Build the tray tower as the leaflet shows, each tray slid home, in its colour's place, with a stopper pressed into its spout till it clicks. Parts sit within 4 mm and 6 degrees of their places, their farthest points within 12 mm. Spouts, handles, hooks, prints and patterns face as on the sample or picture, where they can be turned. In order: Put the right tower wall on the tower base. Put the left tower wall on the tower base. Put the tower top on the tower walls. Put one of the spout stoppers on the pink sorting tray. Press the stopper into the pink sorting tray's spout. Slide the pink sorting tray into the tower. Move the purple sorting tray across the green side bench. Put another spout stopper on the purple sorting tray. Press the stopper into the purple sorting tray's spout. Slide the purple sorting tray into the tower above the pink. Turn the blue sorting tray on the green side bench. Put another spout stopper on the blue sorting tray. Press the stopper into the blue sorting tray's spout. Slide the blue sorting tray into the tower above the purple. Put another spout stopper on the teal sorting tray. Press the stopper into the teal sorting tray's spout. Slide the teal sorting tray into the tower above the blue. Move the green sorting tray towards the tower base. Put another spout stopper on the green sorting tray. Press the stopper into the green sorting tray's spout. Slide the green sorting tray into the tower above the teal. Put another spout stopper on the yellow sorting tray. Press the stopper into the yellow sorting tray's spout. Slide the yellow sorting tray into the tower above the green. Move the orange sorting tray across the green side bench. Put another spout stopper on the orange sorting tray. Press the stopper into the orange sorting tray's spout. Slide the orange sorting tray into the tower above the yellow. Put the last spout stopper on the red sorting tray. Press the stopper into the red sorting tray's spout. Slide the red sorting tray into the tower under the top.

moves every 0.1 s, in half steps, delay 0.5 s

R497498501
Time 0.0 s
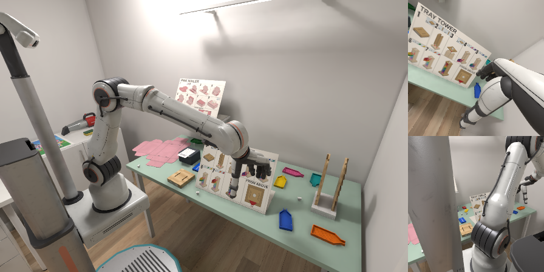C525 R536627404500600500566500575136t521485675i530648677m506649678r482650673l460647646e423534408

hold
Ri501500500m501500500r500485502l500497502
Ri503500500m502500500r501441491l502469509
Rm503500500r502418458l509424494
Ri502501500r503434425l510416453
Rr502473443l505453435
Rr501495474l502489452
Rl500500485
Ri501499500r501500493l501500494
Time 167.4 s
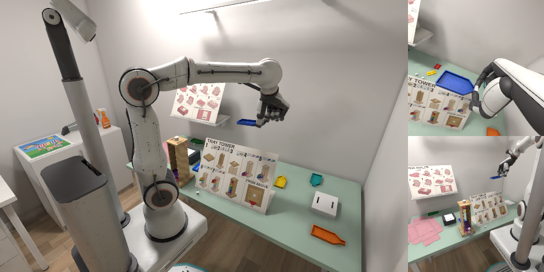C525 R558586456487598513572500570002t524549654i526583657m509564589r486560580l469559573e449525381

R447520533502522501500
R448524531501522503500
R449528529499522502500
R449532529500522500500
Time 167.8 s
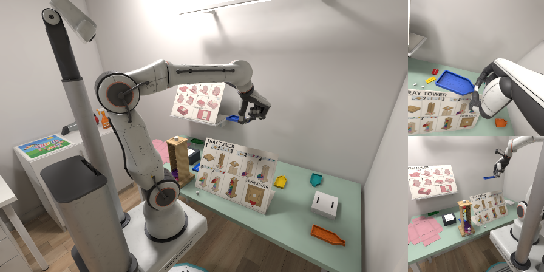C525 R544588465490598516584499555002t524549654i526583657m509564589r486560580l469559573e440527373

R446536530502522501500t503513494r500501499
R446540530502522501500
R446544530502524501500
R444548529501524503500
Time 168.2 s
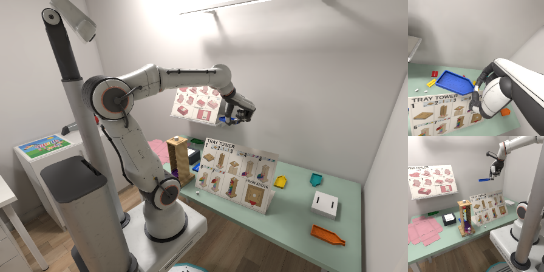C525 R532593473493598518592500540002t524549654i526583657m509564589r486560580l469559573e440528366

R445550527501524503500
R457542523501520503500
R472530515502514501500
R487514506
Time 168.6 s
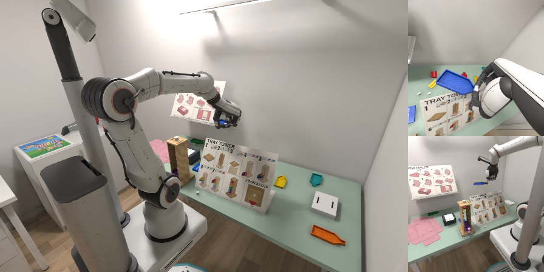C525 R521601479496598519597499523002t525549654i526583656m509564589r486561580l469559573e446528363

R496504500
hold
hold
hold
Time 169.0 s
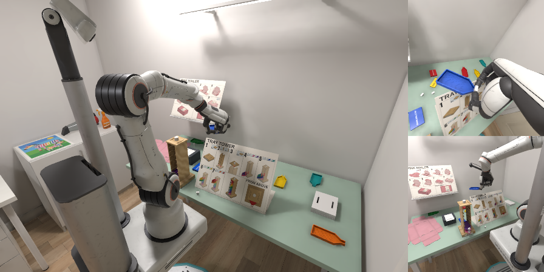C525 R510611485499598520600499507002t525549654i526583656m509564589r486561580l469559573e452527368

hold
R501500498
R504500498500502500500
hold
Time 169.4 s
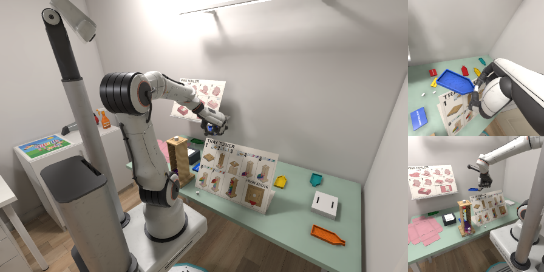C525 R509612486499598520600499505002t525549654i526583656m509564589r486561580l469559573e452526368

hold
hold
B497501500
B489502500
B478503500
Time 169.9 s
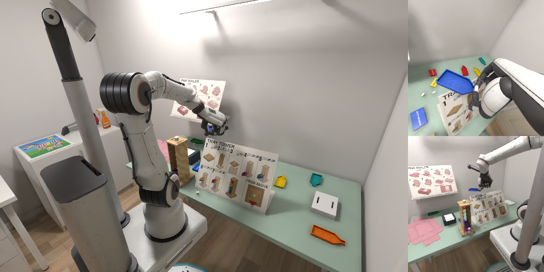C525 R509612486499598520600500505002t525549654i526583656m509564589r486561580l469559573e452526368

B466505500
B456506500
B448507500
B443508500
B438509500
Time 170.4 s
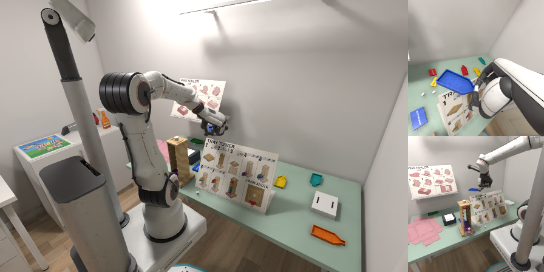C525 R507613484499598520600500505002t525549654i526583656m509564589r486561580l469559573e448526366

B436510500
B437510499
B439509499
B445507500
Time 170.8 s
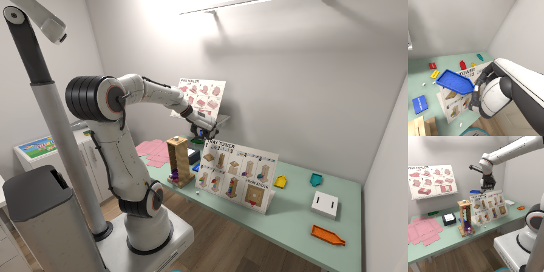C525 R494612472499598520600500505002t525549654i526583656m509564589r486561580l469559573e437526355

R503500499 B452507500
B460506500
B470504500
B481503500
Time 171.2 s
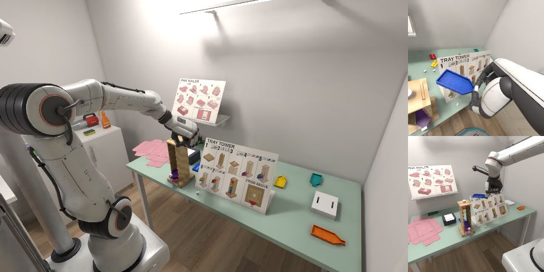C525 R470612452499598520600500504002t525549654i526583656m509564589r486561580l469559573e410526333

hold
hold
hold
hold
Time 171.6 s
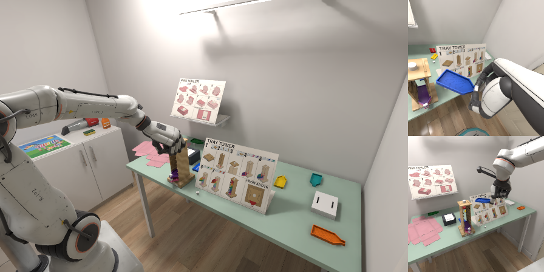C525 R456612439500598521600499504002t525549654i526583656m509564589r486561580l469559573e399526322

hold
R491516504500506500500
R479538511500514500500
R465560518500522500500
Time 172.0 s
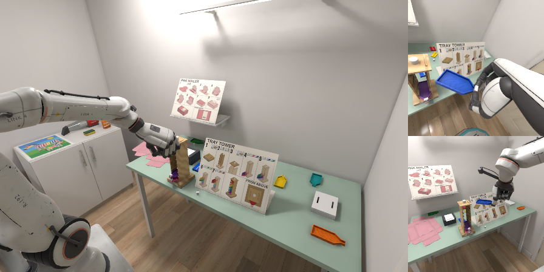C525 R453612437500598520600499504002t525549654i526583656m509564589r486561580l469559573e395526320

R455576524503526499500
R450584528503530499500
R447588528502534501500
R446588530502534501500
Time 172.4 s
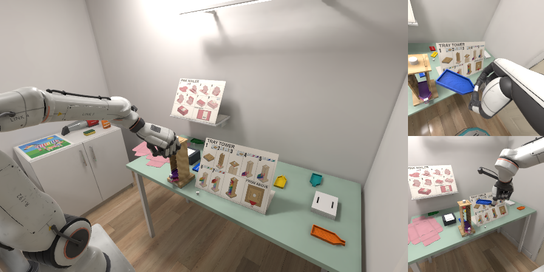C525 R451615437500598520600500501002t525549654i526583656m509564589r486561580l469559573e396526323

R447588528502534501500
R448588531501534503500
R450586535501532503500
R461580539502530501500
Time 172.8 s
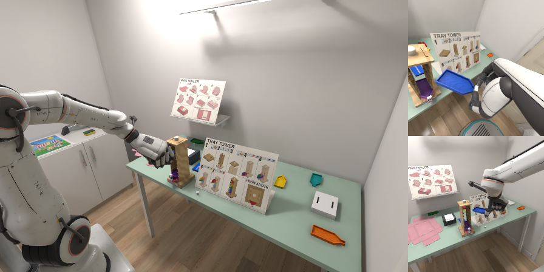C525 R441632443505598521598499479002t525549654i526583656m509564589r486561580l469559573e399525342

R472572541502528501500
R489550540502520504500
R503528533502512504500
R507508516
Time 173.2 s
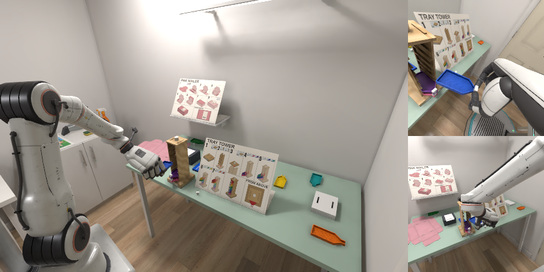C525 R431649449511598519590499457002t525549654i526583656m509564589r486561580l469559573e397529361

hold
R501496498
hold
hold
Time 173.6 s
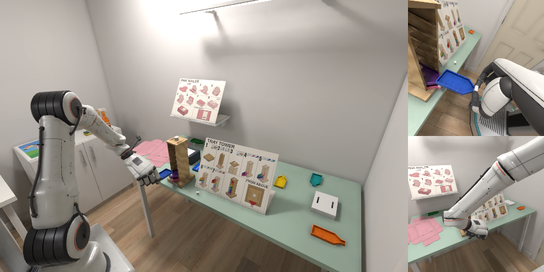C525 R425666459515597517579498438002t525549654i526583656m509564589r486561580l469559573e394540385

hold
hold
R501496498
hold
